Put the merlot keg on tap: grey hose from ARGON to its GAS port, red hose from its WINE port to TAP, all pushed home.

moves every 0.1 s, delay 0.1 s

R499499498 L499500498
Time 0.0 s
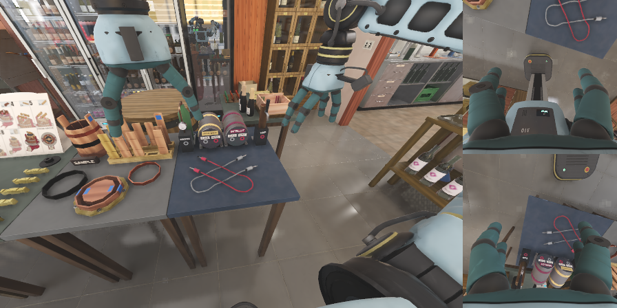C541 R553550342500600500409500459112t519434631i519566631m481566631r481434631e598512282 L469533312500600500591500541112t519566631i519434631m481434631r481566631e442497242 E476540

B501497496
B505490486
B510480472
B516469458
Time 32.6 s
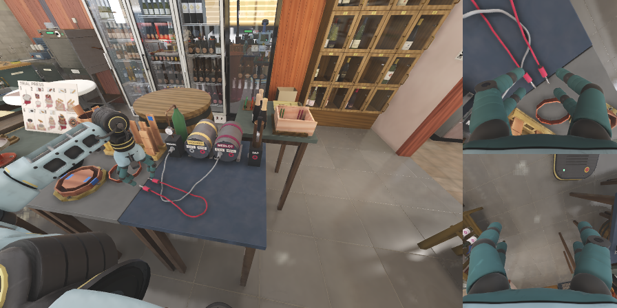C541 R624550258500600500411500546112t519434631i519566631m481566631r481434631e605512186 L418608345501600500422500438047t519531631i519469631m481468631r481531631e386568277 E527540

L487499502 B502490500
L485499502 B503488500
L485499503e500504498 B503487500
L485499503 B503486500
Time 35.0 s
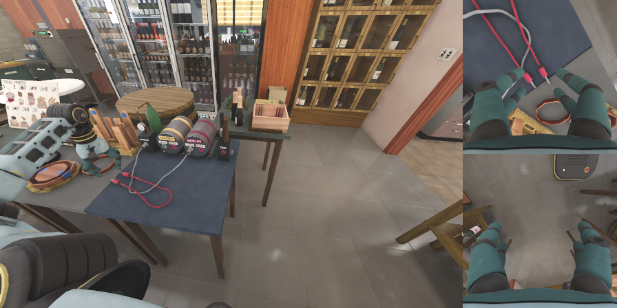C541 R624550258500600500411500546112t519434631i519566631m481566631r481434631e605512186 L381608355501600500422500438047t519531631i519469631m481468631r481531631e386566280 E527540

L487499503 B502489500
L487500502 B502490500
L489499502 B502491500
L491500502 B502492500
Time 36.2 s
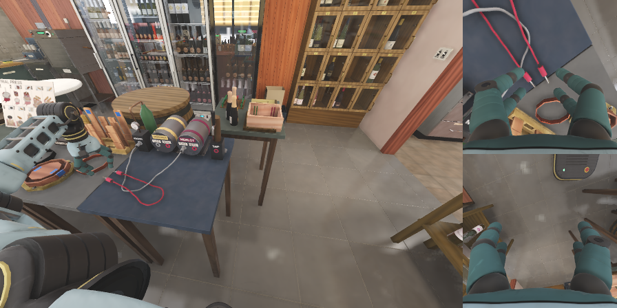C541 R624550258500600500411500546112t519434631i519566631m481566631r481434631e605512186 L372608357500600500422500438047t519531631i519469631m481468631r481531631e387563283 E527540

hold
L501502499500497500500
L501505499500493500500
L501509499500486500500
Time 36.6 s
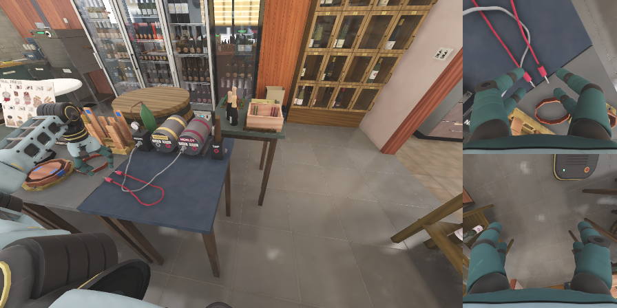C541 R624550258500600500411500546112t519434631i519566631m481566631r481434631e605512186 L372609357500600500423500436047t519531631i519469631m481468631r481531631e387563283 E527540

L502511499500480500500
L502512498500476500500
L502512498500475500500
L502511499501477500500
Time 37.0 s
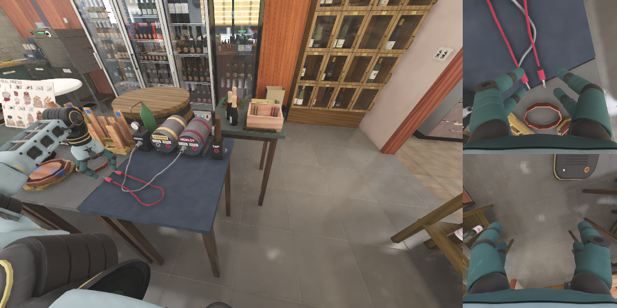C541 R624550258500600500411500546112t519434631i519566631m481566631r481434631e605512186 L373613357500600500439500421047t519531631i519469631m481468631r481531631e387563283 E527540

L502510499501481500500
L501508499500487500500
L501505498500492500500
L500502499500496500500
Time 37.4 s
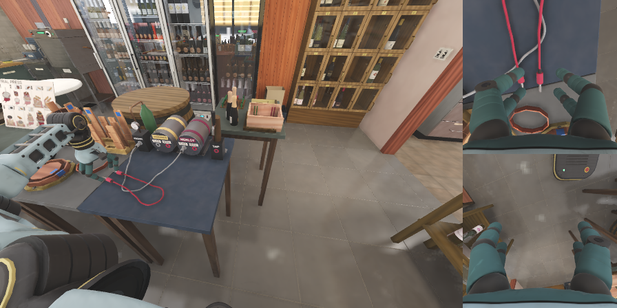C541 R624550258500600500411500546112t519434631i519566631m481566631r481434631e605512186 L373616357500600500458500409047t519531631i519469631m481468631r481531631e386564282 E527540

hold
L500500499
hold
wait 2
L501507499t500495500i500505500m500505500r500495500
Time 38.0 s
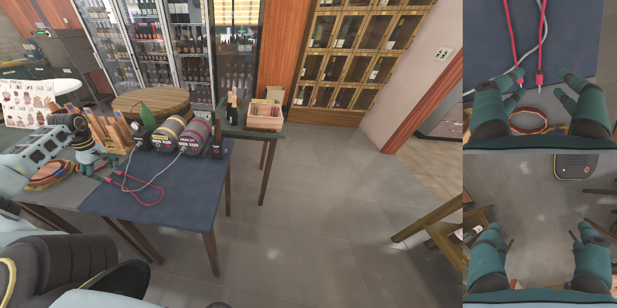C541 R624550258500600500411500546112t519434631i519566631m481566631r481434631e605512186 L373617357500600500460500409047t519531631i519469631m481468631r481531631e386564282 E527540

L501515499e501505500
L501523499t500495500i500505500
L501525499t500495500i500505500m500505500r500496500
L500525499t500495500i500505500m500505500r500496500
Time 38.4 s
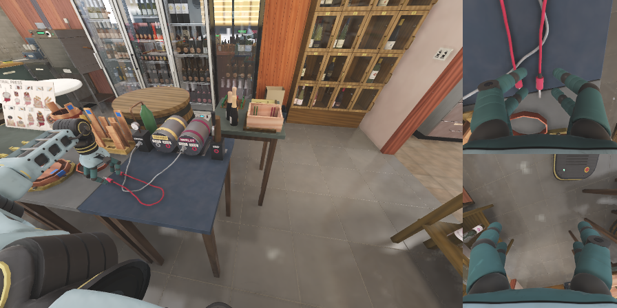C541 R624551258500600500411500546112t519434631i519566631m481566631r481434631e605512186 L374623357500600500460500409037t519526631i519473631m481473631r481527631e387565282 E527540

L501521499t500495500i500505500m500505500r500496500
L501515499t500495500i500505500m500505500r500496500
L500510499t500495500i500505500m500504500r500496500
L500505498t500495500i500505500m500504500r500496500
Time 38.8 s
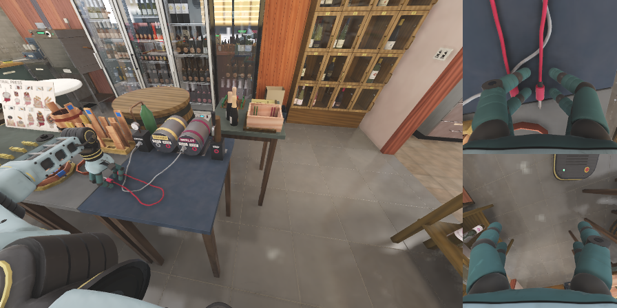C541 R624551258500600500411500546112t519434631i519566631m481566631r481434631e605512186 L374630357500600500460500409025t519520631i519479631m481479631r481523631e387565283 E527540

L500502499t500495500i500505500m500504500r500496500
Lt500495500i500505500m500504500r500496500
Lt500495500i500505500m500504500r500496500
Lt500495500i500505500m500504500r500499500
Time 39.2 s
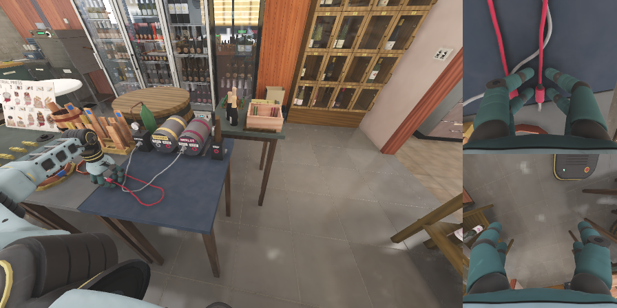C541 R624551258500600500411500546112t519434631i519566631m481566631r481434631e605512186 L374631358500600500460500409014t519514631i519484631m481483631r481518631e387565283 E527540

Lt500495500i500505500m500504500r500502500
Lt500495500i500505500m500504500
Lt500495500i500505500m500504500
Lt500495500i500505500m500505500
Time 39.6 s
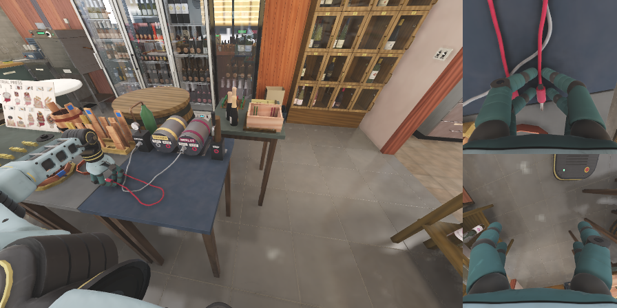C541 R624551258500600500411500546112t519434631i519566631m481566631r481434631e605512186 L374631358500600500460500409004t519509631i519489631m481487631r481519631e387565283 E527540

Lt500494500i500506500m500505500
Lt500493499i500507499m500499500
Lt500497499i500508499
Lt500491496i500512495m500510496r500492498
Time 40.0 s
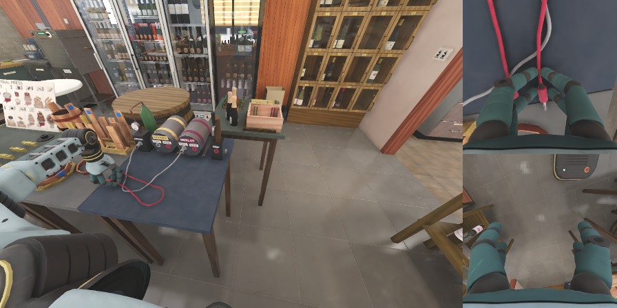C541 R624551258500600500411500546112t519434631i519566631m481566631r481434631e604512186 L374630358500600500459500409002t519508633i519490633m481489631r481520631e387565283 E527540

Lt500482490i500525486m500524488r500477491
Lt500473483i500536474m500534478r500466482
Lt500472482i500538472m500535476r500465480
hold
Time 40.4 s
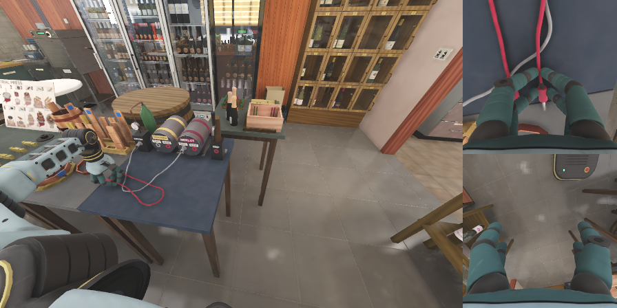C541 R624551258500600500411500546112t519434631i519566631m481566631r481434631e604512186 L374630358500600500460500409000t518507632i519491632m481492630r481517630e387565283 E527540

L499500499500501501500
L499495499500505501500
L501488499500511500500
L504480499500520500500
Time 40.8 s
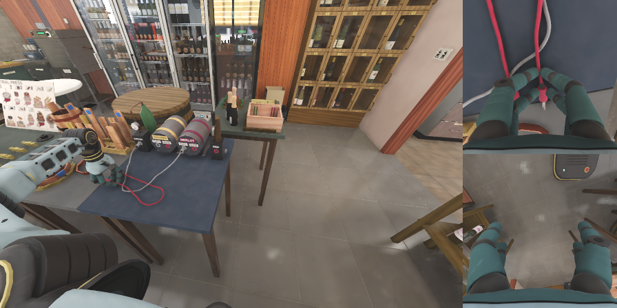C541 R624551258500600500411500546112t519434631i519566631m481566631r481434631e605512186 L374630357499600500457500410000t518507632i519491632m481493630r481517630e387565283 E527540

L508475500500528500500
L511475501500533500500
L514478502500535500500e500499501
L515481502500535500500e500500501
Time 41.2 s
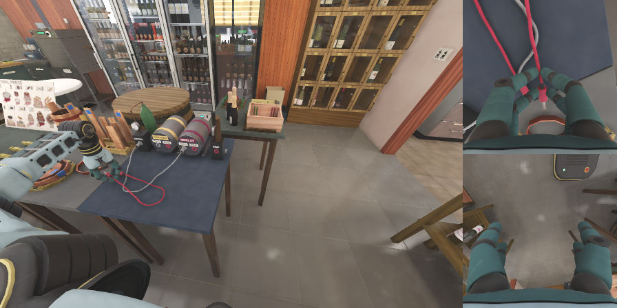C541 R624551258500600500411500546112t519434631i519566631m481566631r481434631e605512186 L376622358500600500431500428000t518507632i519491632m481493630r481517630e387564282 E527540

L515483502500535500500e501502502
L516484502500535500500
L518485503500535500500
L521488503500535500500
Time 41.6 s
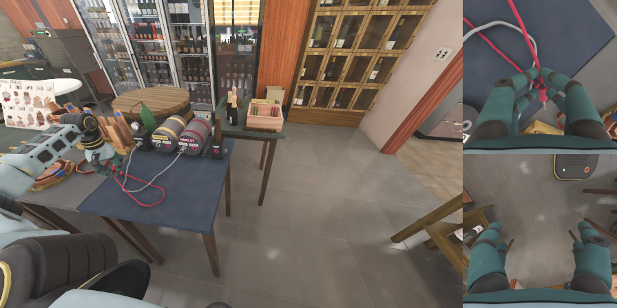C541 R624551258500600500411500546112t519434631i519566631m481566631r481434631e605512186 L381616359500600500408500462000t518507632i519491632m481493630r481517630e387565282 E527540

L524490503500535500500
L527492504500535500500
L535494506500531500500
L549494509500521500500
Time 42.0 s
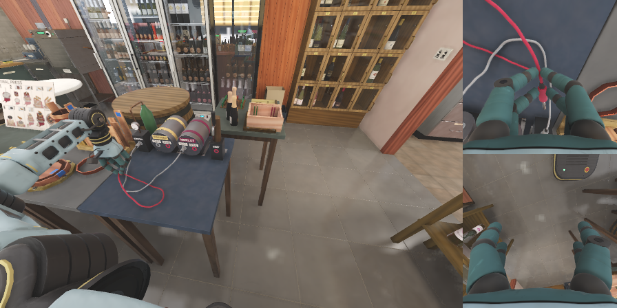C541 R624551258500600500411500546112t519434631i519566631m481566631r481434631e605512186 L389613361500600501400500502000t518507632i519491632m481493630r481517630e387563284 E527540

L563495511500511500500
L571495512
L574496512
L575496513
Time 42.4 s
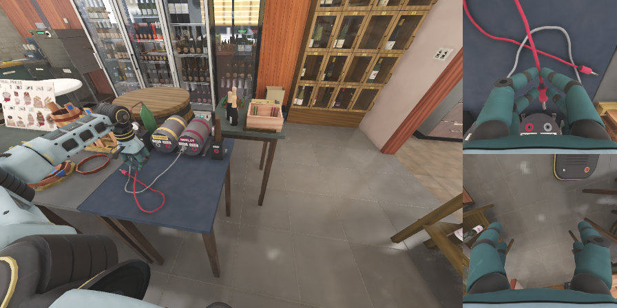C541 R624551258500600500411500546112t519434631i519566631m481566631r481434631e605512186 L410612365499600500401499517000t518507632i519491632m481493630r481517630e389560290 E527540

L575497513
L575500514
L570505515
L560512515e533484533
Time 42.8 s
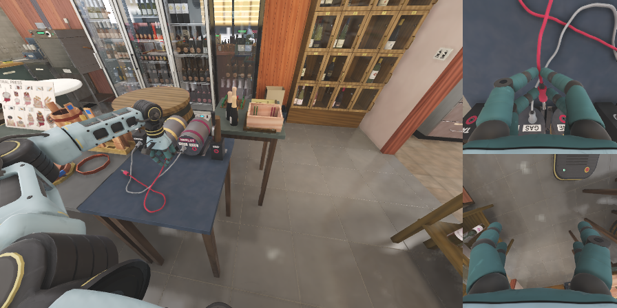C541 R624551258500600500411500546112t519434631i519566631m481566631r481434631e604512186 L435612369499600500401499517000t518507632i519491632m481493630r481517630e397554301 E527540

L547517513e530490528
L530515510e522494519
L517510506
hold
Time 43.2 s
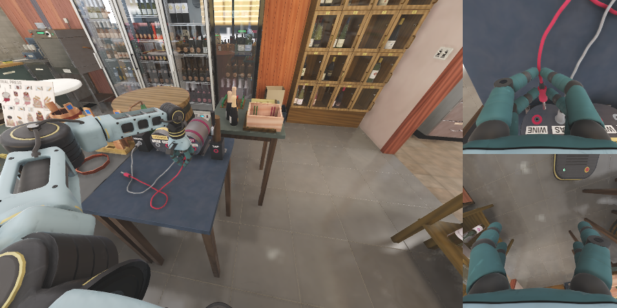C541 R624551258500600500411500546112t519434631i519566631m481566631r481434631e604512185 L450617374499600500401499517000t518507632i519491632m481493630r481517630e406550311 E527540

L502501501
hold
hold
hold
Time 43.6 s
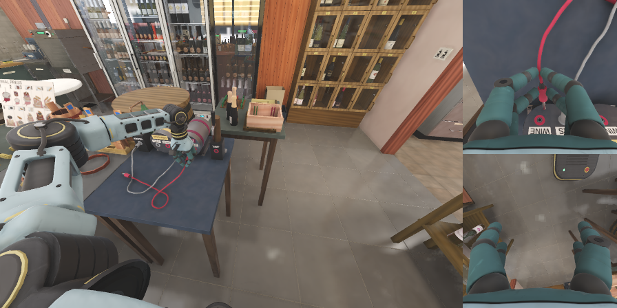C541 R624551258500600500411500546112t519434631i519566631m481566631r481434631e604512185 L451617374500600500401500516000t518507632i519491632m481493630r481517630e408550312 E527540

hold
L500499500500501500500
L501499502500502500500
L502498505501505500500
L502498507502507500500
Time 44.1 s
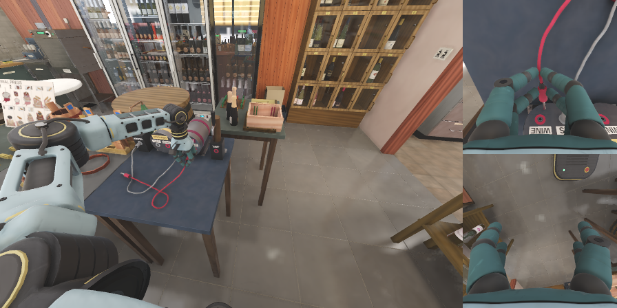C541 R624551258500600500411500546112t519434631i519566631m481566631r481434631e604512185 L452617375500600500402500518000t518507632i519491632m481493630r481517630e409550312 E527540

L502498507502507499500
L502498507502506499500
L502498505501505500500
L501499503
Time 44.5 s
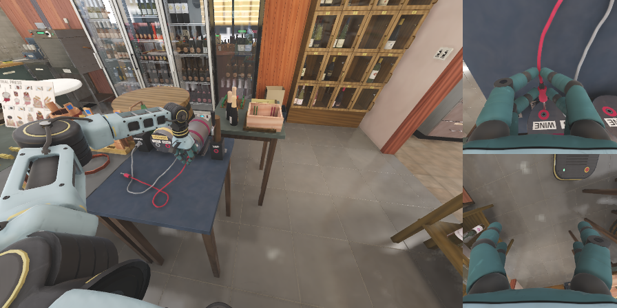C541 R624551258500600500411500546112t519434631i519566631m481566631r481434631e604512185 L452617378501600502403500526000t518507632i519491632m481493630r481517630e410550313 E527540

L501499504
L501499506
L501499508
L501499508
